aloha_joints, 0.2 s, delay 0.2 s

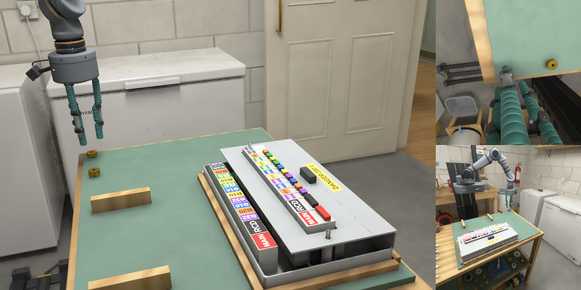R joints -9 -60 49 101 -9 34 24, 355 386 71, 0 0 -100, 60 -80 0, 38. Torso joints 873. Base. Camera 435 -584 428, 22 89 -40, 96 -26 -5
[-0.164, -1.041, 0.861, 1.762, -0.164, 0.601, 0.410, 0.30, 0.873, 0.000, 0.000, 0.000]

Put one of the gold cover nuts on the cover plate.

[-0.155, -1.042, 0.880, 1.758, -0.142, 0.576, 0.397, 0.30, 0.873, 0.000, 0.000, 0.000]
